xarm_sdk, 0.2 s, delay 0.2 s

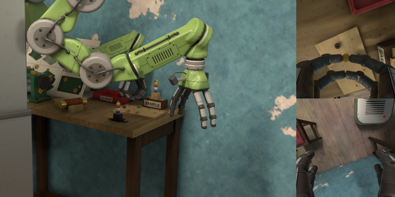R 347 -370 981, 0 0 -100, 0 100 0, 126, tips 18 -74 147, 18 74 147, -18 74 147, -18 -74 147. L 567 249 873, 0 1 -100, 100 2 0, 10, tips 18 13 131, 18 -13 130, -18 -7 130, -18 7 130. Base. Camera -628 -1428 1395, 59 77 -24, 80 -60 3
right.set_servo_cartesian([346.9, -370.0, 981.3, -180.0, -0.1, 180.0])
right.set_gripper_position(850)
right.move_thumb(18.4, -73.8, 146.7)
right.move_index(18.4, 73.7, 146.7)
right.move_middle(-18.4, 73.7, 146.7)
right.move_ring(-18.4, -73.7, 146.7)
left.set_servo_cartesian([566.9, 249.3, 872.6, 179.9, -0.3, 90.9])
left.set_gripper_position(66)
left.move_thumb(18.4, 13.0, 130.6)
left.move_index(18.4, -12.7, 130.1)
left.move_middle(-18.4, -6.7, 129.5)
left.move_ring(-18.4, 6.8, 129.5)
base.move(0.0, 0.0, 0.0)

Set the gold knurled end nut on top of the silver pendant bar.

right.set_servo_cartesian([347.1, -369.8, 981.3, -180.0, 0.0, 180.0])
left.set_servo_cartesian([551.5, 232.7, 888.0, 179.9, -0.3, 135.6])
left.set_gripper_position(0)
left.move_thumb(18.4, 10.9, 129.6)
left.move_index(18.4, -9.4, 128.7)
left.move_middle(-18.4, -5.2, 128.6)
left.move_ring(-18.4, 5.1, 128.6)
base.move(0.1, -0.1, 0.0)
